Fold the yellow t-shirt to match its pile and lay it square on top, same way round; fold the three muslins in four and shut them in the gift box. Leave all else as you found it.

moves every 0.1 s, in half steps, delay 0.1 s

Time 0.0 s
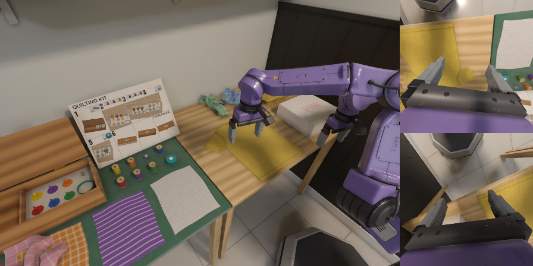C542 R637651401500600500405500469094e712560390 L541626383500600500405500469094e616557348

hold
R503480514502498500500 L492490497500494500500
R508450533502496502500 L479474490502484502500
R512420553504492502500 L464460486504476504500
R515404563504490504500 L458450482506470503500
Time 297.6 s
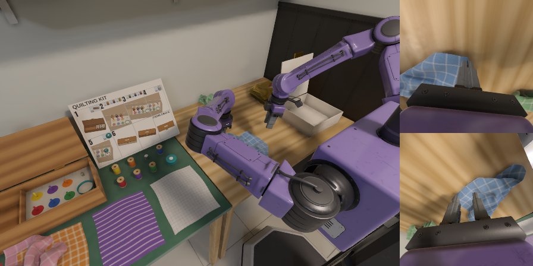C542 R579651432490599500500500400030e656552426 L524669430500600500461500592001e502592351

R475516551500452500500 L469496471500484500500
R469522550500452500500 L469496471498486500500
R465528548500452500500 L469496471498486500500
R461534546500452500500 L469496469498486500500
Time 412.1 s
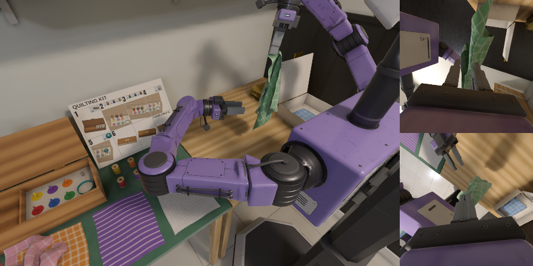C542 R565566428483597481519522596002e642562447 L543614415598510514486500599030e474600325

hold
hold
hold
hold
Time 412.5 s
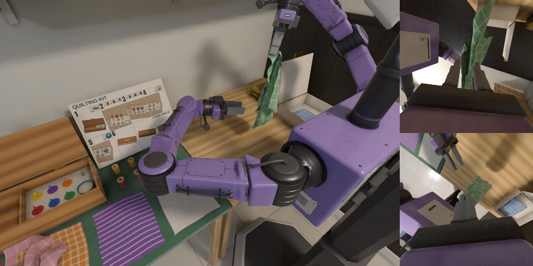C542 R565566428483597481519522596002e642562447 L543614415598510514486500599030e474600325

hold
hold
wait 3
L524502499500500500496
L548504497
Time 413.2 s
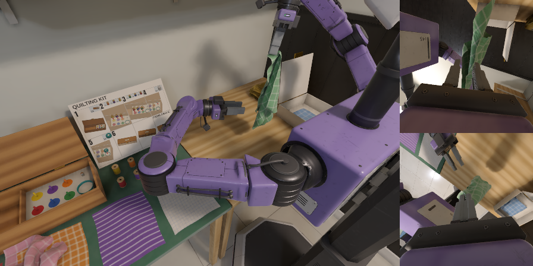C542 R565566428483597481519522596002e642562447 L543614415598510514486500599030e474600325

L572506496
L580506497
L580506499
L576508500
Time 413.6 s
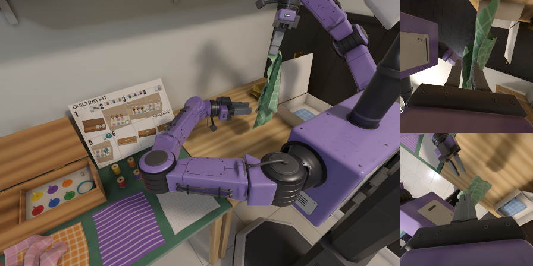C542 R565566428483597481519522596002e642562447 L551615415599510514486500599026e475600327

L571508503
L565508505
L559506506
L551504507
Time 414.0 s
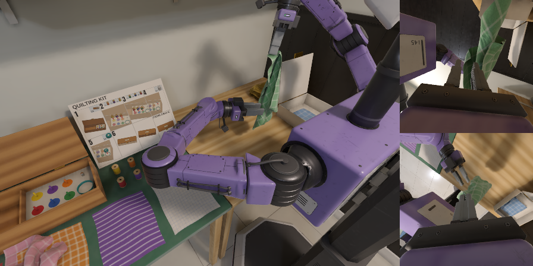C542 R565566428483597481519522596002e642562447 L563616415599510514486500599026e475601331

L545504505
L539502506
L526502503
hold
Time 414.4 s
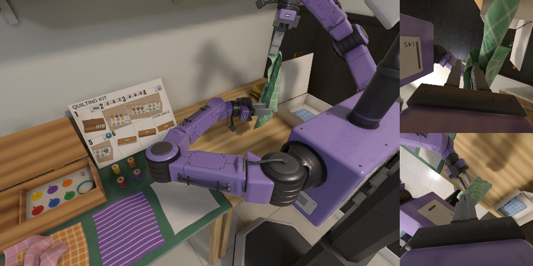C542 R565566428483597481519522596002e642562447 L571617416599510514486500599026e476602335

hold
hold
L500500500
hold
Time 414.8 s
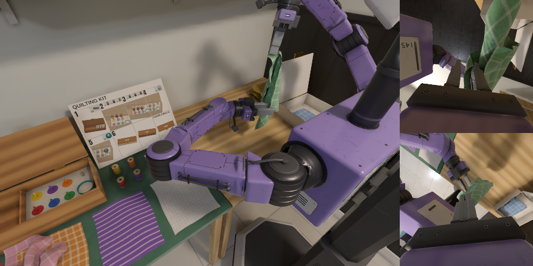C542 R565566428483597481519522596002e642562447 L573617416598510514486500599026e477602336

hold
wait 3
L506502501
L510502501
L510504501
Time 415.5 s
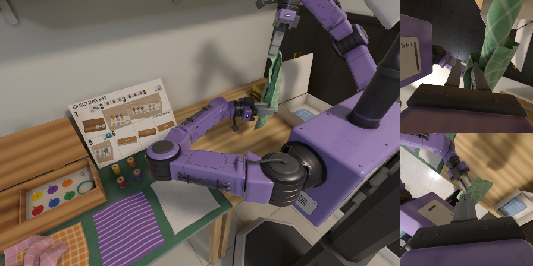C542 R565566428483597481519522596002e642562447 L573617416598510514486500599026e477602337

hold
hold
L502500500
hold
hold
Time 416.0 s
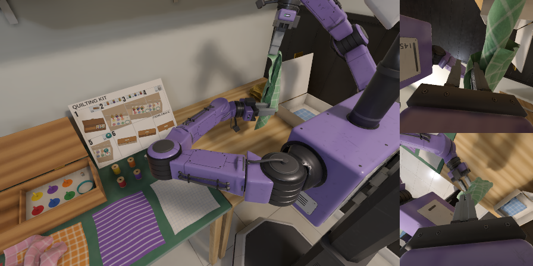C542 R565566428483597481519522596002e642562447 L574618416598510514486500599026e477602337

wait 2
L500500500500500500494
hold
L500500500500500500494
hold
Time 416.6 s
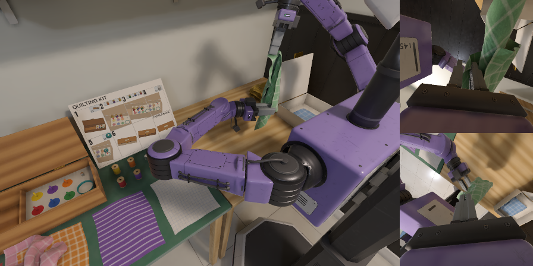C542 R565566428483597481519522596002e642562447 L574618416598510514486500599020e477602337

L500500500500500500495
hold
L500500500500500500497
hold
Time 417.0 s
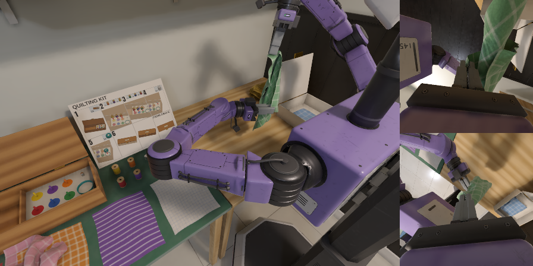C542 R565566428483597481519522596002e642562447 L574618417598510514486500599007e477602337

L500500500500500500497
hold
hold
L500498500500500500504
